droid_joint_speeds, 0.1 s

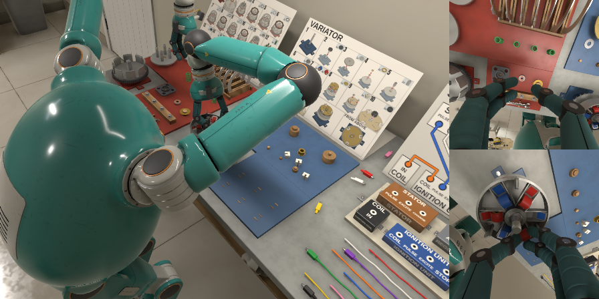R joints 132 39 -78 117 -67 100 -52, 334 -32 974, 2 -29 -96, 92 -36 13, 3, tips 0 -12 146, 12 13 148, -12 5 145. L joints 135 87 -87 118 -64 94 -20, 418 244 1030, 0 0 -100, 19 -98 0, 20, tips 0 20 146, 12 -18 146, -12 -18 146. Torso joints 397. Base. Camera -118 -645 1644, 44 55 -71, 80 -60 4

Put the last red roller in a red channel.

[0.04, -0.03, -0.07, 0.19, -0.20, -0.09, 0.32, 1.00, 0.000, 0.000, 0.000, 0.000, 0.000, 0.000, 0.000, 0.000, 0.000, 0.00, -0.01, 0.00, 0.00, 0.00, 0.00, 0.00, 0.84, 0.000, 0.000, 0.000, 0.000, 0.000, 0.000, 0.000, 0.000, 0.000, 0.000, 0.000, 0.000, 0.00]
